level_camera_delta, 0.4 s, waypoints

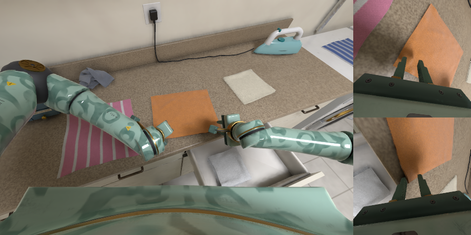R 188 531 284, -11 82 56, -14 -57 81, 30. L -64 519 258, 5 81 58, 81 -37 45, 30. Base. Head 0 58. Camera 1461, 0 85 53, 100 0 0

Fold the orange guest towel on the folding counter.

R501498491500500500500 L501491498500500500500 B500500500
